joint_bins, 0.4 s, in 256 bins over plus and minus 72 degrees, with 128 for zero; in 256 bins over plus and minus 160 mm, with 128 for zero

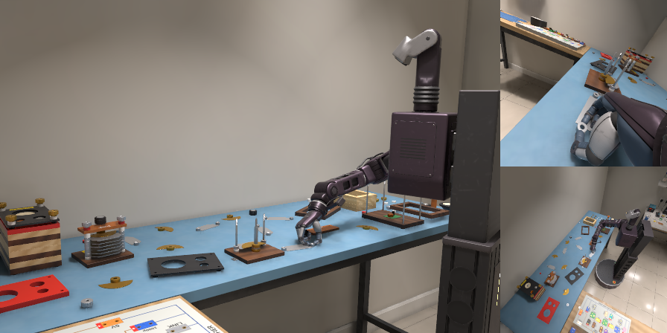R joints 58 32 -91 109 68 -39 14, 346 73 -1, -30 18 -94, 40 92 5, 5, tips 15 24 91, 15 48 92, 5 36 60, -9 33 53, -17 31 49. Torso joints 644. Base. Camera -372 1250 455, 63 -76 -15, -77 -64 1

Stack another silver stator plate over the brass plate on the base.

130 129 129 132 128 125 131 0 128 128 128 128 128 128 128 128 128 128 128 128 128 128 128 128 128 128 128
